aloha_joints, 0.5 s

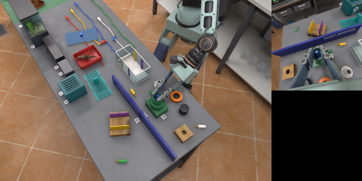R joints -22 19 8 112 -68 41 -74, 589 132 133, 64 -30 -71, -42 -91 0, 23. Torso joints 293. Base. Camera 1028 313 963, -41 -29 -86, -56 83 -1
[-0.391, 0.339, 0.146, 1.953, -1.185, 0.723, -1.300, 0.17, 0.293, 0.000, 0.000, 0.000]

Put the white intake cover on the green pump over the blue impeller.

[-0.391, 0.339, 0.146, 1.953, -1.186, 0.723, -1.300, 0.20, 0.293, 0.000, 0.000, 0.000]
